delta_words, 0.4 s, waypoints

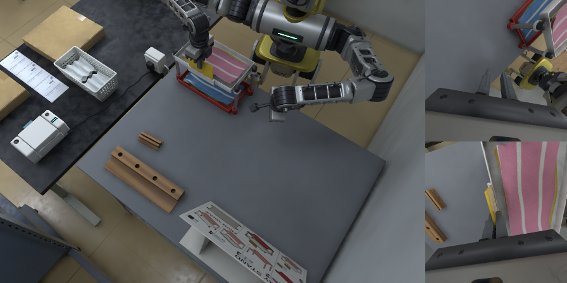R -53 1005 843, -1 100 0, 60 1 80, 3. L 210 1003 633, 1 93 38, 3 -38 93, 21. Base. Camera 1236, -1 89 45, 100 1 0

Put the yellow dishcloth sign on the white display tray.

R right 0 tipaway 0 open 16 L right 0 tipaway 0 B501500500
